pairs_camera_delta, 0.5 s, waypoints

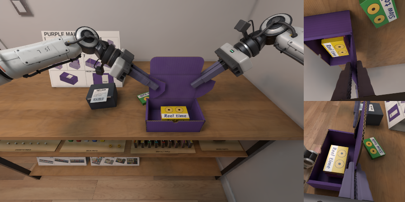R 167 -69 460, -70 52 48, -1 -68 73, 3. L 11 -64 461, 79 45 42, 0 -68 73, 12. Base. Head 6 43. Camera 417, 0 -73 -68

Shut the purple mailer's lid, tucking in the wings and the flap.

R: position x=+0 y=+0 z=+0 rotation rx=+0.0 ry=-0.1 rz=-0.1 grip=+40 | L: position x=-1 y=-1 z=+1 rotation rx=+0.1 ry=-0.3 rz=-0.1 grip=-11 | base forward=+0 left=+0 turn_left=+0.0
